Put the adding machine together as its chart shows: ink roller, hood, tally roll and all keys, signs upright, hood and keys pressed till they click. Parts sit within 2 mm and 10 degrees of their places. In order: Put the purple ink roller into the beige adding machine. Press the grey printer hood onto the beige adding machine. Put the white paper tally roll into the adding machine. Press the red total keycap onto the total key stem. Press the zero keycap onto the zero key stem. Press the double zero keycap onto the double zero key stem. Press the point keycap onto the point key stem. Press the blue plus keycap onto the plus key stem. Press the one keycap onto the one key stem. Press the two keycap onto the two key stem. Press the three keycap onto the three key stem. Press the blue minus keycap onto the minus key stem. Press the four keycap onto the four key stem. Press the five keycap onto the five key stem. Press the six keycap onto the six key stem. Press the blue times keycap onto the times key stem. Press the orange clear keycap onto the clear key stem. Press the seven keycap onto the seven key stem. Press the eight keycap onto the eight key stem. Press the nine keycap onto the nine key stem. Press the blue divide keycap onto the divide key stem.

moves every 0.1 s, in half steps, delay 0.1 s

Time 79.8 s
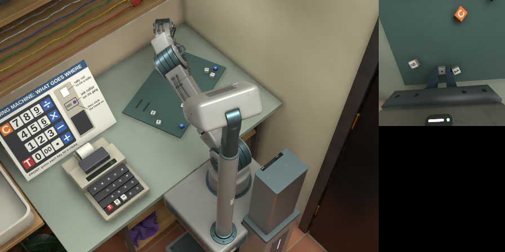C555 R461913618500600500452500412017e472818539

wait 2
R497476486e493480485
R494452469500496500500e489454467
R486444429500490500500e484424442
R481456396500484500500e483410422
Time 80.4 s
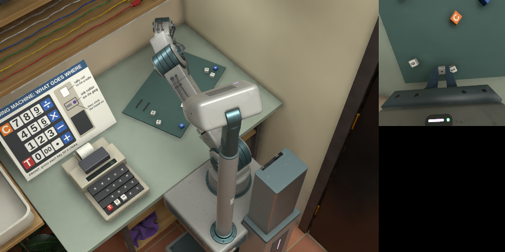C555 R460907614500600500454500411017e470809532

R475472374498480500500e485410411
R476482368498476498500e491420412
R476488366498472498500e497426413
R475488364500470500500e505432413
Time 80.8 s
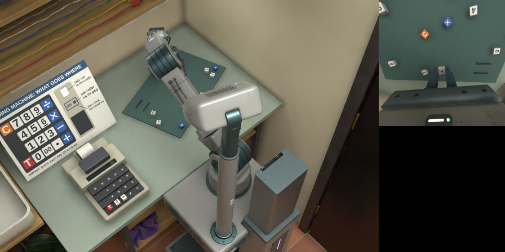C555 R455901587500600500469500405017e468791513

R476488366500470500500
R476488366498468498500
R474488369498466498500
R474488367500466500500
